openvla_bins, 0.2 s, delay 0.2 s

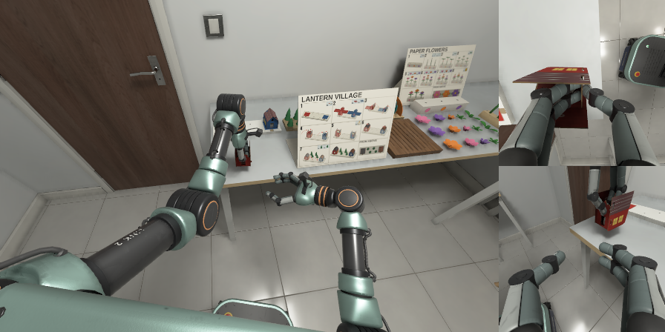R 86 72 661, -80 -10 59, 50 -67 55, 50, tips 0 -34 146, 12 33 146, -12 33 147. L -22 -36 751, 13 60 79, -2 80 -61, 0, tips 0 7 144, 12 -6 146, -12 -6 146. Base. Camera 657, 0 -64 -77

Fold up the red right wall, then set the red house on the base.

128 128 128 128 128 128 100 128 128 128 128 128 128 128 128 128 129 128 127 128 128 128 1 128 128 128 128 128 128 128 128 128 128 128 128
